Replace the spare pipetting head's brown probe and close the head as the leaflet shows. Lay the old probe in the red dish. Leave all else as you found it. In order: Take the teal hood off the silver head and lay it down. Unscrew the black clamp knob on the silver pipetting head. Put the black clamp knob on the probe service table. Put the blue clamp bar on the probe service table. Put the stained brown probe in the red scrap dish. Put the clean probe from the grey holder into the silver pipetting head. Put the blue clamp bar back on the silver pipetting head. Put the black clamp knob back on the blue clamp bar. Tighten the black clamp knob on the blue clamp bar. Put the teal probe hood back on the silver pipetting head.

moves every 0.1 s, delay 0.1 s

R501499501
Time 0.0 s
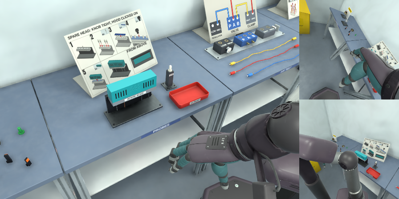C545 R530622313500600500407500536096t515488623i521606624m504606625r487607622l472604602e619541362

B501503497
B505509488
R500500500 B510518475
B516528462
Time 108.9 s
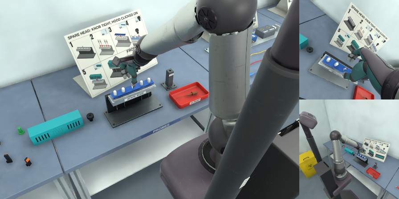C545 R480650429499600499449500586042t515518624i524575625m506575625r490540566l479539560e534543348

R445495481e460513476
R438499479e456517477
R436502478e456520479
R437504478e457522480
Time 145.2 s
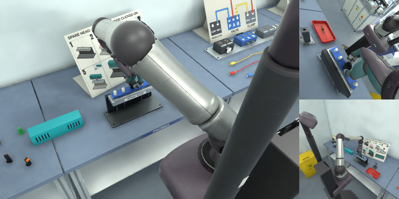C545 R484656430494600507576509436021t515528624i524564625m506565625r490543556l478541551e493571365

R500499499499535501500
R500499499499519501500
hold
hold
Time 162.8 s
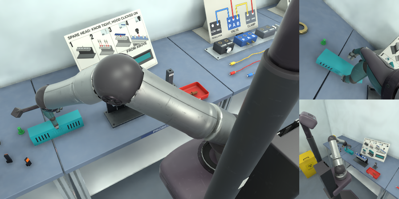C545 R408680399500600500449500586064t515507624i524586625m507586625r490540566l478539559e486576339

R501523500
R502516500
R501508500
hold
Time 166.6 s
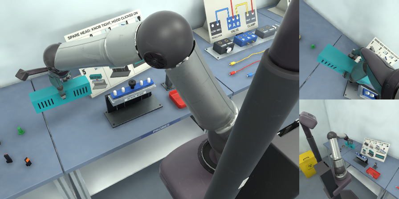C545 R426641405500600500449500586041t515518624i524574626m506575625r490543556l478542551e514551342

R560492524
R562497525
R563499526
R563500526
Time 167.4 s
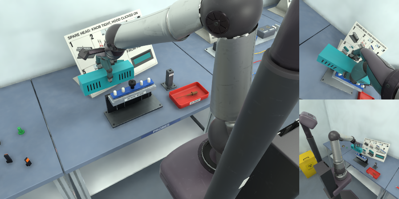C545 R467639423500600500449500586041t515518624i524574626m506575625r490543556l478542551e541542348

R549505519
R535507513
R521507508
R510506504
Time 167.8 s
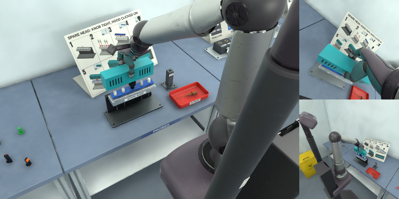C545 R483641429500600500449500586041t515518624i524574626m506575625r490543556l478542551e546541349

hold
R502501500
hold
hold
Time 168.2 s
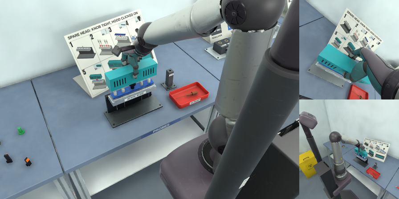C545 R484642430500600500449500586041t515518624i524574626m506575625r490543556l478542551e545541349

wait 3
R501500500
R501503500
R501508499500501500500
R501514499
R501520499
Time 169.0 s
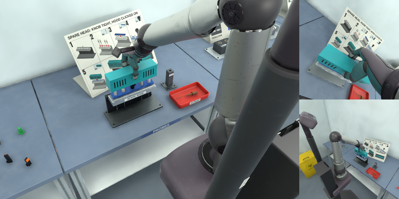C545 R484645430500600500449500586041t515518624i524574626m506575625r490543556l478542551e543542350

R501524500
R501524500t506542484m499479493
R502521500
R502517500
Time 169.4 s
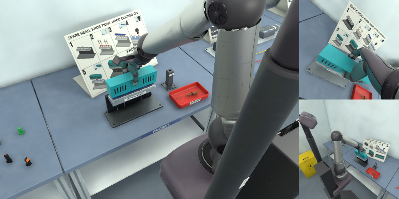C545 R484653430500600500450500586041t517518624i524575626m506574625r490543556l478542551e538543353

R502513500
R502511499
R501509499
R502509499
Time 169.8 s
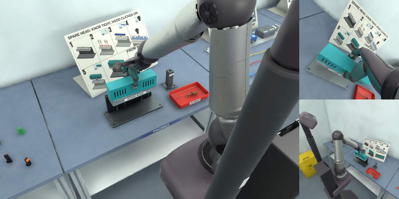C545 R484656430500600500450500586041t517518624i524575626m506574625r490543556l478542551e536543355

R501509499t503542484m500480493
R501509499
hold
hold
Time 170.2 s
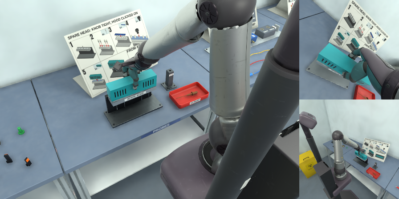C545 R484657430500600500450500586041t517518624i524574625m507574625r490543556l478542551e536544355

R501506500
R502498499
R501495499
R501493499
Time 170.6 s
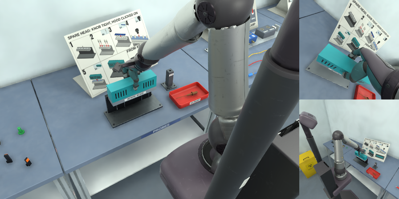C545 R484658430500600500450500586041t516518624i524574625m507574625r490543556l478542551e535544355

R501492499
hold
hold
hold
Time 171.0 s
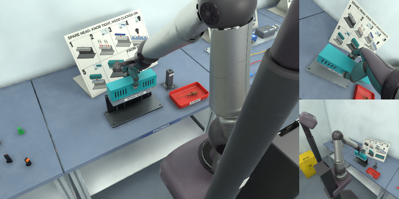C545 R484656430500600500450500586041t516518624i524574625m507574625r490543556l478542551e536543354

hold
R502497500
R502495500
R502490500501500500500
R502488499
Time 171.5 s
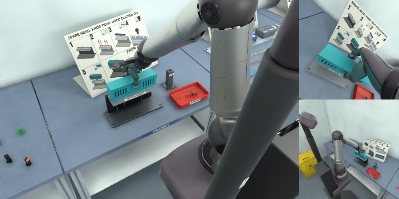C545 R484655430500600500450500586041t516518624i524574625m507574625r490543556l478542551e537543354

R501488499501500499500
R501490499
R501494500
hold
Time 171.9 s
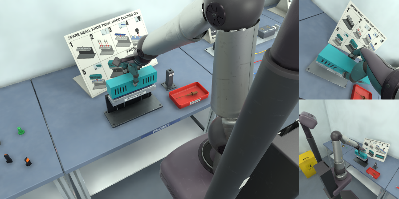C545 R484651430501600501450500586041t516518624i524574625m507574625r490543556l478542551e538543352

hold
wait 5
R501501500
R501503500
R501505500499499501500
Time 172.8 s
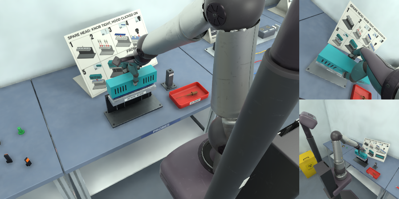C545 R484652430501600501450500586041t516518624i524574625m507574625r490543556l478542551e538543352

R501505499
R502506500
R501506499
R501506500
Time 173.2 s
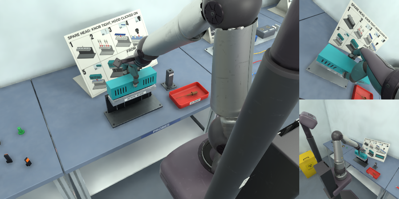C545 R484654430501600500449500586041t516518624i524574625m507574625r490543556l478542551e538543354

R501506499
R502506499t503542485m498479492
R502506499
R502505500
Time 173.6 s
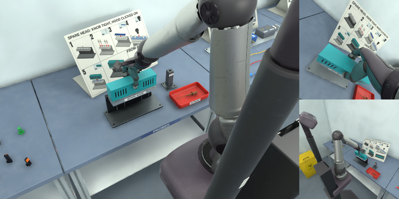C545 R484656430501600500449500586041t515518624i524574625m506574625r490543556l478542551e536543355

R501505500
R501505500
R501504499
R502504499
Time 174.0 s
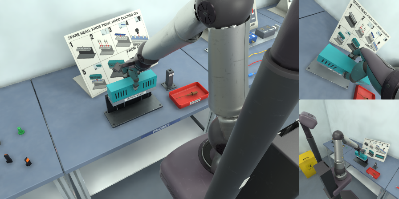C545 R484658430500600500449500586041t515517624i524574625m505574625r490543556l478542551e535544356

hold
hold
R502502500
R502500500
R502499500
R502497500
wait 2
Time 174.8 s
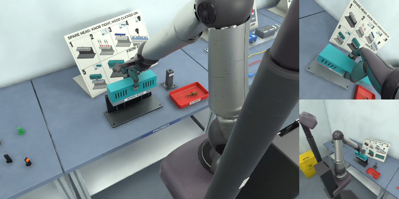C545 R484658430501600500449500586041t515518624i524574625m505574625r490543556l478542551e535544356

hold
Rt501523495i499489498m500489497
Rt500499500i500499500m500499500
Rt500498500i500502500m500502500
Rt500496500i500504500m500504500
Rt500491500i500510500m500510500r500499502l500499501
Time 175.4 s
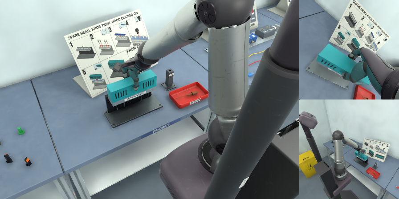C545 R484657430500600500449500586047t516514624i524577626m506577625r490543556l478542551e536544356

Rt500489500i500512500m500513500r500500504l501497503
R501500499t500494500i500507500m500507500r500499504l501498505
Rr500498506
R501497499t500502500r500498505l500500502
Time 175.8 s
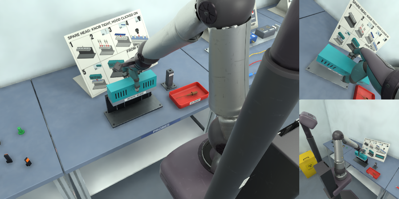C545 R484657430501600500449500586066t516506624i524587626m506587625r490542561l479539555e536544355

R501493499r500500503l500500503
R501484499r500500502
R502475499m501500500r500500502l500500503
R504467495
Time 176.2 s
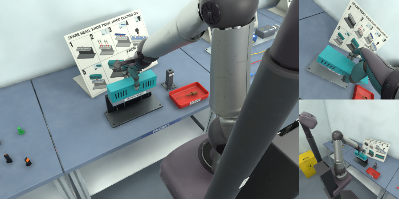C545 R484653430501600500449500586064t515507624i524586626m506586625r490541565l478539558e538543353

R508462488
R513460479
R519461471
R520466470
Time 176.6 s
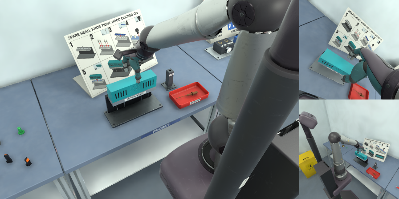C545 R487640424500600500449500586064t516507624i524586626m507586625r490541566l478539559e553540346

R518475474
R512484483
R506492491
hold
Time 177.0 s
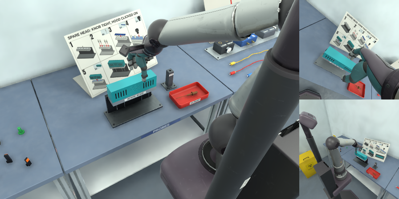C545 R492633417500600501449500586064t516507624i524586626m507586625r490541566l478539559e568541343

hold
hold
hold
hold
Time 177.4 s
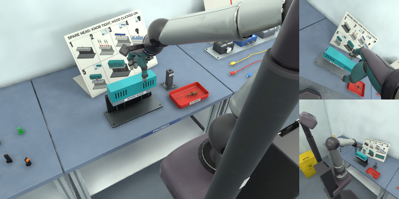C545 R492633417501600500449500586064t516507624i524586626m507586625r490541566l478539559e568541342

hold
hold
hold
hold
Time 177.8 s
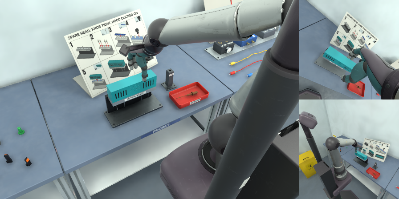C545 R492633417501600500449500586064t516507624i524586626m507586625r490541566l478539559e568541342

done
